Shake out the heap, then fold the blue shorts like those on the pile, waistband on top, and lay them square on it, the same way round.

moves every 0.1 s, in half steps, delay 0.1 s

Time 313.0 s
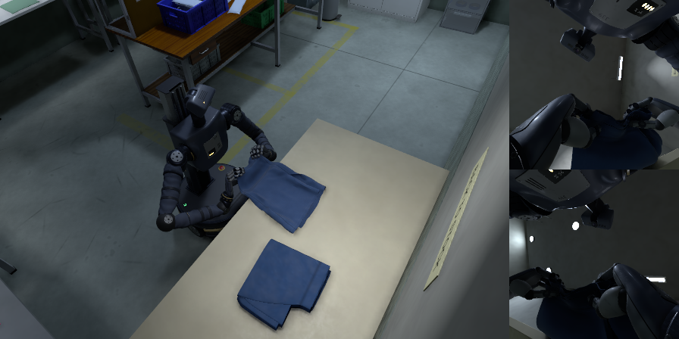C550 R464837524586467539454418534001t516544622i520562626m503559625r488553622l473556609e372844457 L480836545489467406547582466000t517456622i520439626m503442625r488447622l472446609e479898652

R500458502e498460500 L500458500e500460500
R500462500e498460500 L500460500e500460500
R500460500e498460500 L500460500e500460500
R500460500e500460500 L500462500e500460500
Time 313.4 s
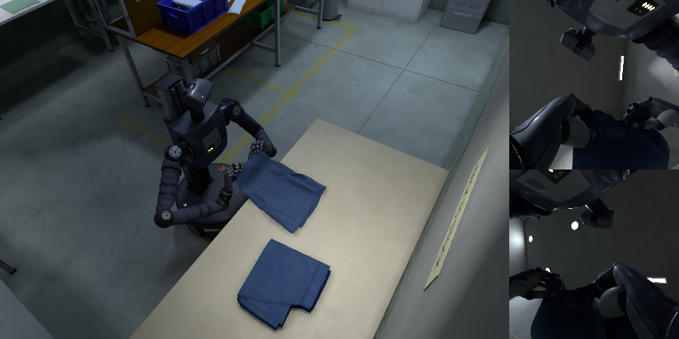C550 R464828524586467539454418534001t516544622i520562626m503559625r488553622l473556609e372836457 L480827545489467406547582466000t517456622i520439626m503442625r488447622l472446609e479889652

R500462500e500460500 L500462502e498460500
R500460500e498458500 L500460502e500460500
R500460500e498460500 L500458500e500460500
R500460500e498460500 L500460500e500460500
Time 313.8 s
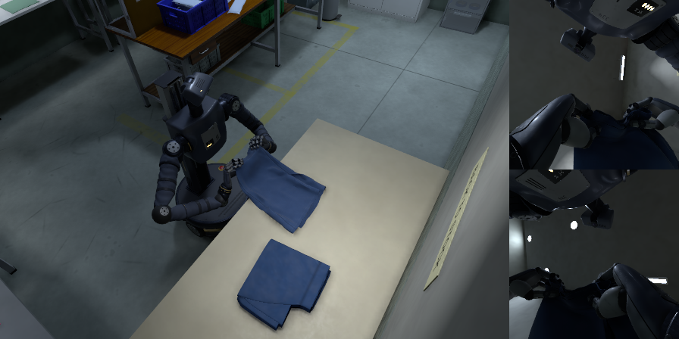C550 R464819524586467539454418534001t516544622i520562626m503559625r488553622l473556609e372827457 L480819545489467406547582466000t517456622i520439626m503442625r488447622l472446609e479881652

R500462500e500460500 L500462500e498460500
R500458500e500458500 L500460500e500460500
R500458502e498458500 L500458500e500460500
R498458502e498458500 L498456502e500460500
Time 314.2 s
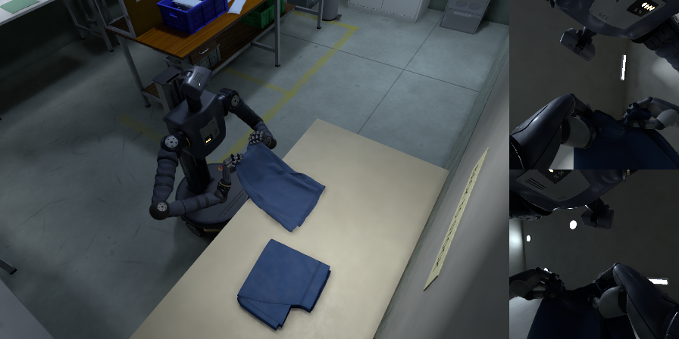C550 R464810524586467539454418534001t516544622i520562626m503559625r488553622l473556609e372818457 L480810545489467406547582466000t517456622i520439626m503443625r488447622l472446609e479872652

R498460500e498460500 L498458502e500460500
R500462500e500460500 L500462500e500460500
R500460500e500460500 L500462500e500460500
R500460500e500460500 L500462500e500460500
